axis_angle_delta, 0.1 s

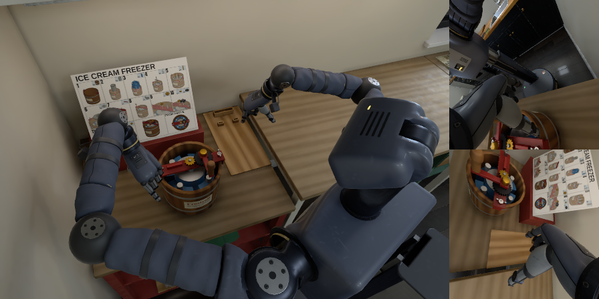R 501 -192 303, -12 -28 -95, 74 62 -27, 68, tips 15 -10 124, 15 102 125, 6 44 74, -10 40 66, -21 39 60. L 493 264 307, 5 -14 -99, 100 3 5, 69, tips 15 10 123, 15 -104 124, 6 -44 74, -9 -40 66, -21 -39 60. Base. Camera 24 408 1063, 45 -43 -78, -63 -78 6

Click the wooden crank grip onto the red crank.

done
